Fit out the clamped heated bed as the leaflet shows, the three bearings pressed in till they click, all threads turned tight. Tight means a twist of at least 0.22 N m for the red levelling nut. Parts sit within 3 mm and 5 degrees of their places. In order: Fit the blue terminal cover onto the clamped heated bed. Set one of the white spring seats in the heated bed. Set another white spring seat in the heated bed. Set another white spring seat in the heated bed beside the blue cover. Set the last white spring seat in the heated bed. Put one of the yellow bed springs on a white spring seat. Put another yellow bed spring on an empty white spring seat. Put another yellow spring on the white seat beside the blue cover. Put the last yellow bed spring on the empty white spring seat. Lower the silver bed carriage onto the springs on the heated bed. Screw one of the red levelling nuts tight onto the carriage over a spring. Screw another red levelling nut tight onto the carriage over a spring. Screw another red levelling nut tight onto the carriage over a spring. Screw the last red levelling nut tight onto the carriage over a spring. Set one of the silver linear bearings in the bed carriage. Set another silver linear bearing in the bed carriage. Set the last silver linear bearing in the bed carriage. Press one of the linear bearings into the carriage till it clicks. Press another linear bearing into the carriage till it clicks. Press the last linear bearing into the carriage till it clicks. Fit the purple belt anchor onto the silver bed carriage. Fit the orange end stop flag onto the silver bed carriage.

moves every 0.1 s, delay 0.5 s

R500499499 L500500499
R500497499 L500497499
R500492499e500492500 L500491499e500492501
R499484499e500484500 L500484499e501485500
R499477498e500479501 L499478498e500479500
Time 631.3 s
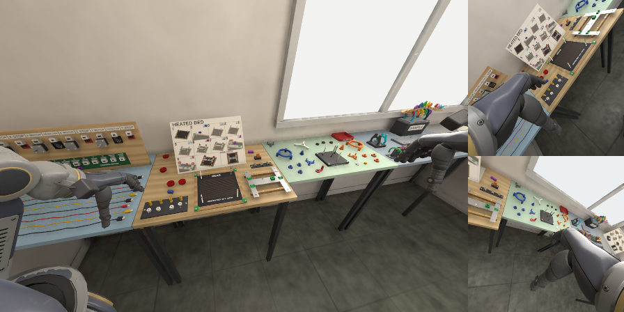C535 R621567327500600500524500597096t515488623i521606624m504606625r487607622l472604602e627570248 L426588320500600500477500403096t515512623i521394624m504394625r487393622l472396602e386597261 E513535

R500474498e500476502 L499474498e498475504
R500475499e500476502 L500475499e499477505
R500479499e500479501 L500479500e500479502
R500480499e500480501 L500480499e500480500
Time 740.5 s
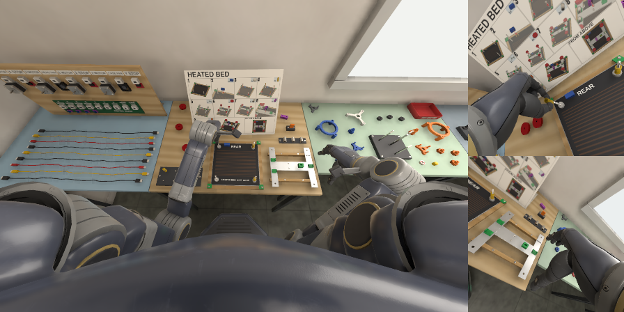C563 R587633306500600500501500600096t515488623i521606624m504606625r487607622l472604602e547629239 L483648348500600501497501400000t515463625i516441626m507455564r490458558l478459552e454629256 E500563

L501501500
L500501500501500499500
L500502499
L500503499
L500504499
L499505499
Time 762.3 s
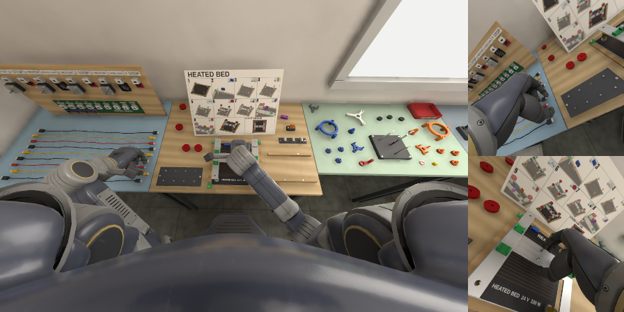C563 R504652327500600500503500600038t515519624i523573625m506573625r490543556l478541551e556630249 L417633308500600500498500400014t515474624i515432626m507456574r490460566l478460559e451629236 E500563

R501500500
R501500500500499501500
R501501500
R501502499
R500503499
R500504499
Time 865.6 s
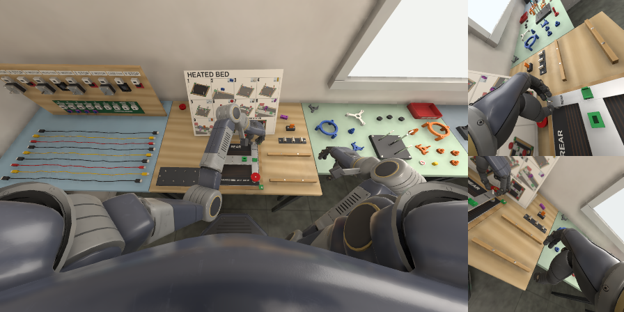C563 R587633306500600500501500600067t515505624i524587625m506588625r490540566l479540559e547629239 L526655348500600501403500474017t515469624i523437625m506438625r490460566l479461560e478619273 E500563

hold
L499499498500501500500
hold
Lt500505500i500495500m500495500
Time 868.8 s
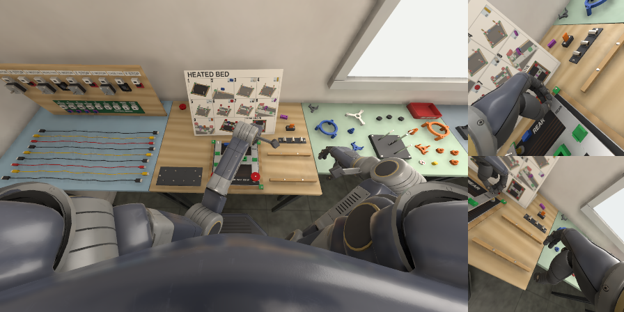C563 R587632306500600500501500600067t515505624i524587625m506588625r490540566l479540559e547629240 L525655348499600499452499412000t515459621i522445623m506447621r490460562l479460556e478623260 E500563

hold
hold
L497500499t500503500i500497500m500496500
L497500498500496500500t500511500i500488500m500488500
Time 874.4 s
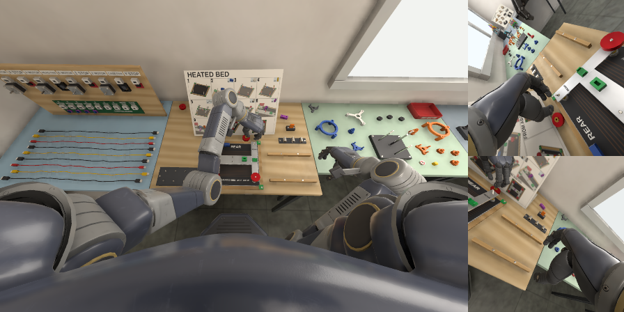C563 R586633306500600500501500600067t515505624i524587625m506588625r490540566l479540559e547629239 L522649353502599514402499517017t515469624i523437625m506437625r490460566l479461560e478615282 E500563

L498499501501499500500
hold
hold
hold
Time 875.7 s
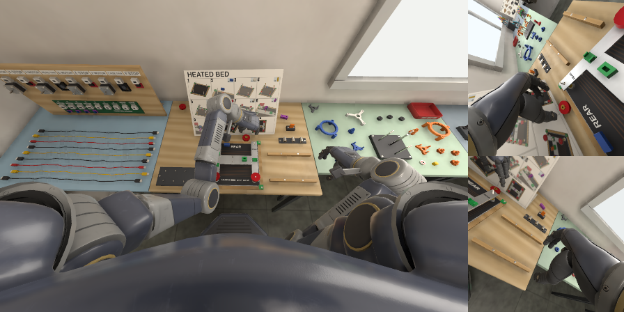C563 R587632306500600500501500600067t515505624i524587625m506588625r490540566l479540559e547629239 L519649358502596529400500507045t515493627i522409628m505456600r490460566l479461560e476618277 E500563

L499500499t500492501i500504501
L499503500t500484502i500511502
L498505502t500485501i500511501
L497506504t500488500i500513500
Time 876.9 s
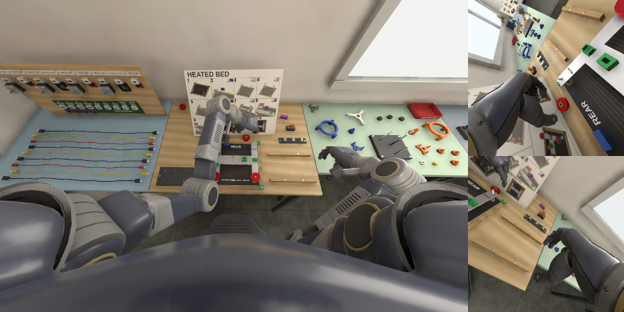C563 R587632306500600500501500600067t515505624i524587625m506588625r490540566l479540559e547629239 L518653361502596529400500507038t515490625i515418625m506456574r490460566l479461560e475617278 E500563

L499508500
L499508499
L499507499
L499504499
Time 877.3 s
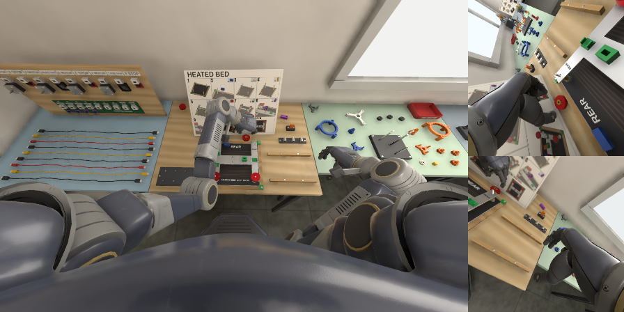C563 R587632306500600500501500600067t515505624i524587625m506588625r490540566l479540559e547629239 L517656362502596529400500507030t515484624i515423625m506457574r490460566l479461559e475617279 E500563

hold
hold
hold
hold
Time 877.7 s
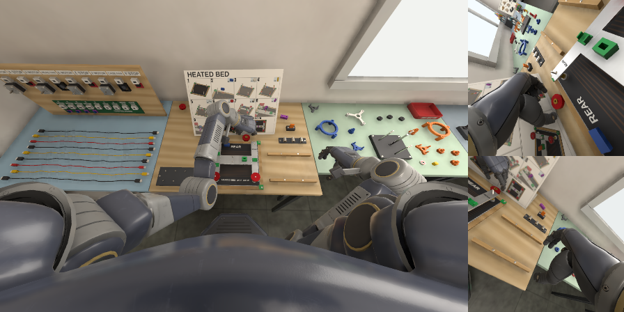C563 R587632306500600500501500600067t515505624i524587625m506588625r490540566l479540559e547629239 L517660363502596529400500507033t515486624i516420625m506457574r490460567l479461560e474617279 E500563

L500507499501500498500
L501515499501500496500
L500517499
L499512500
L499506500
hold
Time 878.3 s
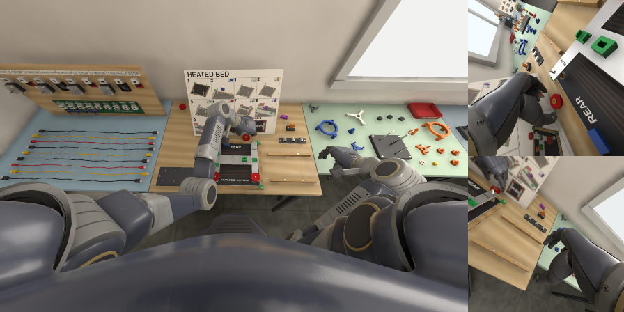C563 R587632306500600500501500600067t515505624i524587625m506588625r490540566l479540559e547629239 L517661363502596529400500507033t515487624i516420625m506457575r490460567l479461560e474618279 E500563

hold
Lt500495500i499504500
Lt500494500i499505500
L499502499
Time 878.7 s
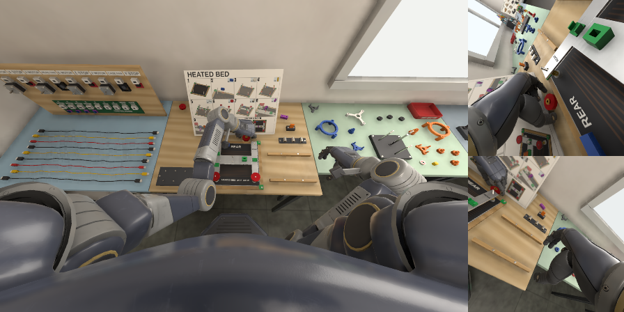C563 R587632306500600500501500600067t515505624i524587625m506588625r490540566l479540559e547629239 L518667363506595530400504507034t515487624i516420625m506457575r490460567l479461560e473618279 E500563

Li500504500
Lt501495500i500505500
hold
Lt501500500i500504500
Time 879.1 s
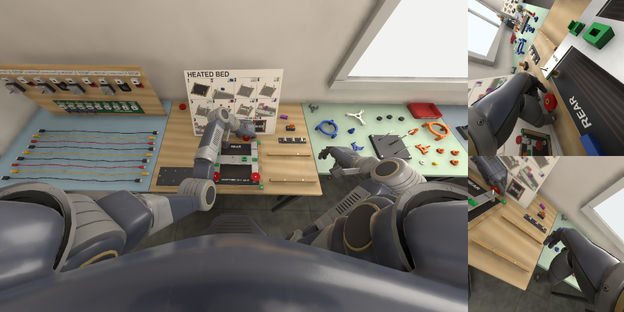C563 R587632306500600500501500600067t515505624i524587625m506588625r490540566l479540559e547629239 L518667363505595530400503507033t515487624i515420625m506457575r490460567l479461560e473618279 E500563

Li500504500
Li500504500
Li500504500
Li500505500
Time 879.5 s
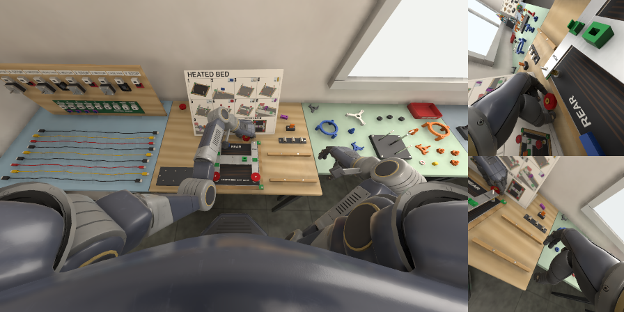C563 R587632306500600500501500600067t515505624i524587625m506588625r490540566l479540559e547629239 L518667363505595530400503507028t514484624i515426625m506457574r490460567l479461560e473618279 E500563

Li500505500
Li500505500
Lt502496500i500502499r500500499l500500499
Lt502491499i501506498m500500498r500500498l500500498
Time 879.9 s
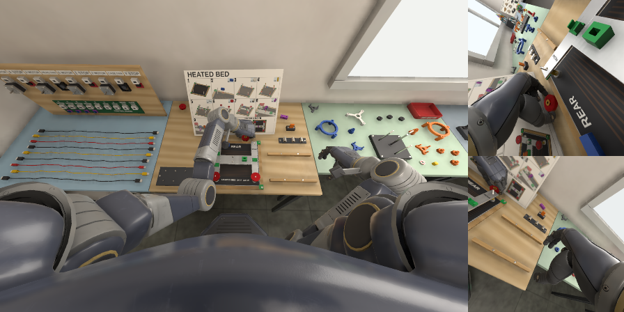C563 R587632306500600500501500600067t515505624i524587625m506588625r490540566l479540559e547629239 L518667363505595530400503507026t514484624i515430625m506457574r490460567l479461560e473618279 E500563

Lt502486499i501510497m500500497r500500497l501500497
Lt502485498i501511497m500500497r500500497
Lt502485498i501511497m500500497r500500497l501499497
Lt502485498i502512497m500500497r500500497
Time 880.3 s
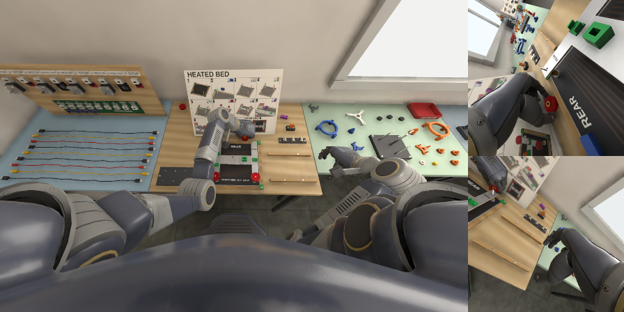C563 R587632306500600500501500600067t515505624i524587625m506588625r490540566l479540559e547629239 L518667363505595530400503507024t513485624i515434626m506457574r490460567l479461560e473618279 E500563

Lm500500497r500500497l500500498
Lm500500497r500500497l500500498
hold
L500498499m500500497r500499497l500499498
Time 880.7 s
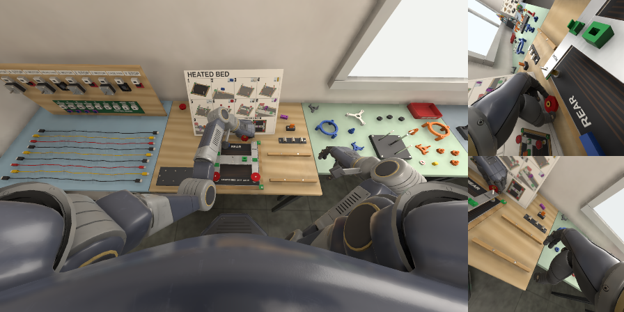C563 R587632306500600500501500600067t515505624i524587625m506588625r490540566l479540559e547629239 L518667363505595530400503507022t514483624i515435625m506457572r490460564l479461557e473618279 E500563

L500494498
L500490498t502487498i501510497m500500497l500499498
L499488496t501492499i501506498m500499498r499499499
L499486494t501493499i501505499r499498499
L499486494t500493499m500499501r500499500l500500501
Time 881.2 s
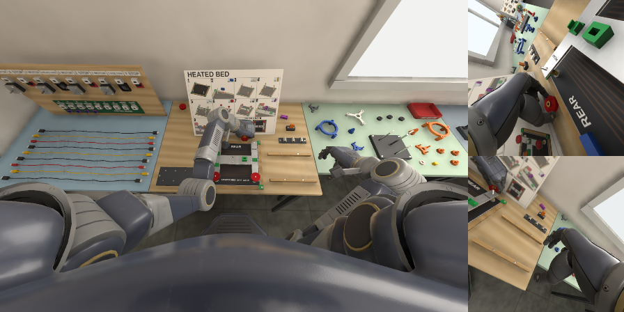C563 R587632306500600500501500600067t515505624i524587625m506588625r490540566l479540559e547629239 L518667363505595530400503507022t513483624i516436625m506456567r490460559l479460554e473618279 E500563

L499491496r500499501
Lt500494499m500500502
hold
hold
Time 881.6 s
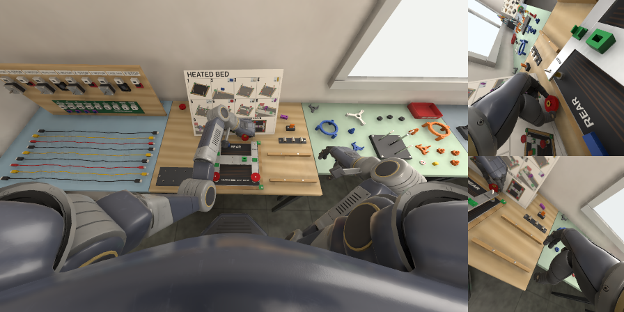C563 R586632306500600500501500600067t515505624i524587625m506588625r490540566l479540559e547629239 L518664362505595530400503507022t515482624i515435625m506456564r490459557l478459552e473619278 E500563

hold
L499487494
R499499499t500504500i500495500m500496500 L497475489e503501495
R494499501500499505500t500505500i500494500m500495500 L496471485
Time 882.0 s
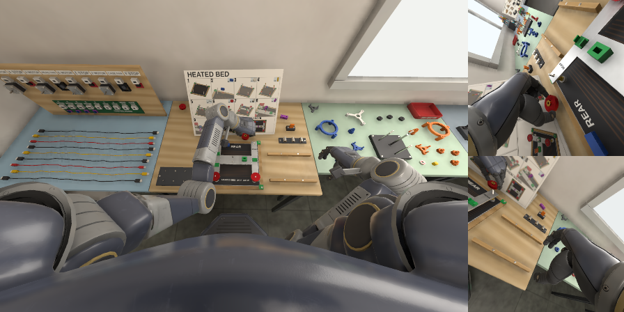C563 R587632306500600500501500600067t515505624i524587625m506588625r490540566l479540559e547629239 L518660361505595530400503507023t515482624i516434626m506455565r490458558l478459553e473619277 E500563

R489499503501498510500t500505500m500495500 L495471483500500499500t500493499i501509498
R486499504501497513500t500505500i500497500m500496500 L494477486500500494500t500491499i501510497m500500499
R484498505501497515500t501509500i500495500m500496500 L495485489501500490500t500490499i501511497m500500498r500500499l501500499
R483498506501497517500t500502500i500499500m500498500 L495489491502500488500t500488499i501512497
R483498505501496517500 L495490490502500487500t500486498i501512497m500500498r500499498
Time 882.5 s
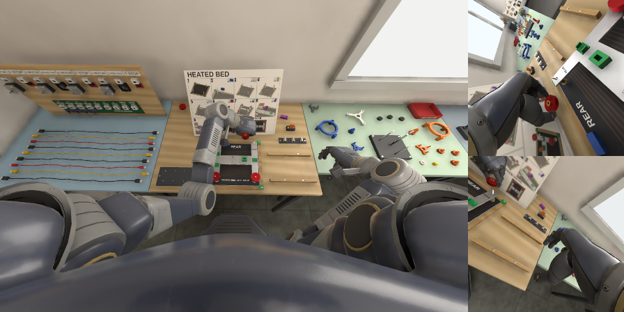C563 R586632306500600500501500600066t515506624i524586625m506587625r490540566l479540559e547629239 L517655359505595530400503507022t515482624i516434626m506455566r490458558l478459553e474620275 E500563

R483499505500496516500 L494491489502500486500i502513497l500499499
R483499505500497516500 L494491489502500486500i502513496
R482499505501497517500 L494491489503500486500t501491498i502510497
R483499506501497517500 L494491488503499487500t500494499i501506498
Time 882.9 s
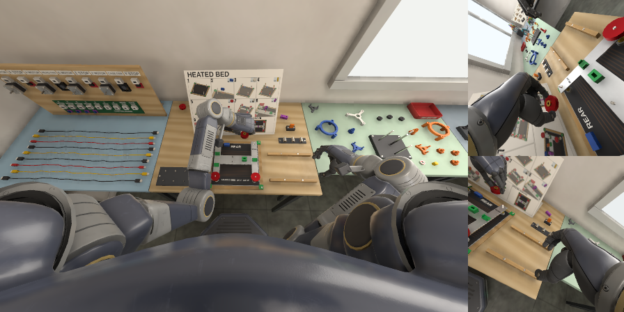C563 R580632308481598501497499600052t515513624i524580625m506581625r490540566l479540559e549630242 L515645353513594531401511507022t514483624i515435625m506455565r490458558l478459552e472622271 E500563

R483499506501497516500 L494491488502499487500m500500502r500501501l500501501
R483500506501497516500 L495491489502500487500r500501502l501501502
R482500505501497516500 L495491489503500486500m500500502
R482500505501496516500 L494492489502500486500
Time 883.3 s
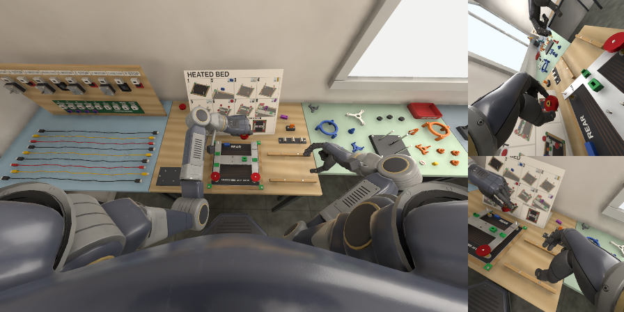C563 R572631311457590500492497600052t515513624i524580625m506580625r490540566l479540559e550630245 L514641349532589534405531508022t514482624i515435626m506455563r490457556l478458551e467625265 E500563

R482500505501496516500 L494492488502500487500
R483500506501497516500 L495492488503500487500
R483500506501497516500 L495492488503500486500
R482500506501497517500 L495492488502500486500
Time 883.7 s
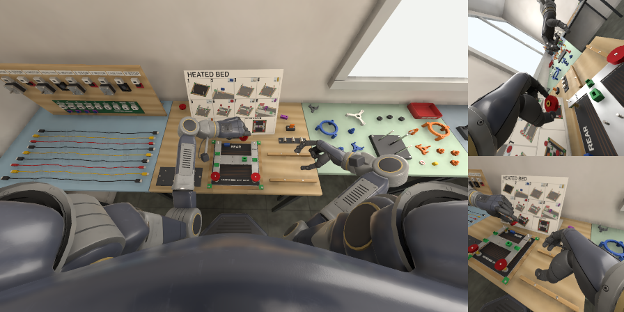C563 R564631314435576499489493599052t515513624i524580625m506580625r490540566l479540559e551630245 L512636344549579537413549509023t514483624i515434625m506456564r490458557l478459552e462628258 E500563

R482501506501497517500 L495493489502500487500
R482501505501497516500 L496493489503500487500
R481500506501497516500 L497494489503500486500
R481500506501497516500 L497495488502500486500
